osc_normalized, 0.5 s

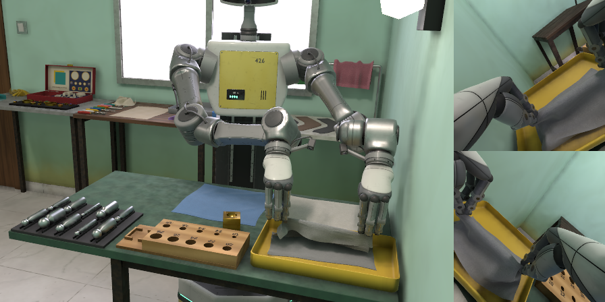R 806 44 860, 7 -1 -100, 99 -14 7, 0, tips 17 41 135, 26 54 136, 7 50 134, -11 51 132. L 865 231 858, 7 -2 -100, -95 31 -7, 0, tips 17 -41 135, 25 -50 134, 7 -54 137, -11 -52 132. Base. Camera 1780 -116 1303, -96 3 -28, 2 100 2

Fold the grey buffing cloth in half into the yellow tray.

[-0.002, 0.000, 0.005, 0.000, 0.000, 0.000, 1.00, 0.000, 0.000, 0.000, 0.000, 0.000, 0.000, 0.000, 0.000, 0.000, 0.000, 0.000, 0.000, -0.004, 0.000, 0.005, 0.000, 0.000, 0.000, 1.00, 0.000, 0.000, 0.000, 0.000, 0.000, 0.000, 0.000, 0.000, 0.000, 0.000, 0.000, 0.000, 0.000, 0.000, 0.000]
